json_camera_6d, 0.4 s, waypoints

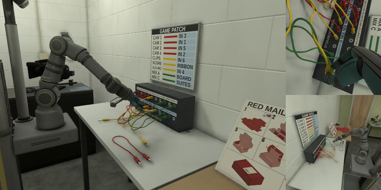R 3 81 1026, 68 74 -2, 23 -19 95, 3, tips 13 27 104, 14 48 106, 6 38 53. Base. Camera 459, 1 -97 -24
{"arm": {"position": [0.003, 0.081, 1.026], "rotation": [-0.698, 0.651, 0.298, 0.230, -0.191, 0.954], "gripper": 0.003, "thumb": [0.013, 0.027, 0.104], "index": [0.014, 0.048, 0.106], "middle": [0.006, 0.038, 0.053]}, "base": [0.000, 0.000, 0.000]}

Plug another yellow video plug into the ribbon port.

{"arm": {"position": [-0.014, 0.078, 1.094], "rotation": [-0.716, 0.698, -0.019, -0.160, -0.137, 0.978], "gripper": 0.000, "thumb": [0.015, 0.036, 0.102], "index": [0.015, 0.038, 0.103], "middle": [0.006, 0.038, 0.053]}, "base": [0.000, 0.000, 0.000]}
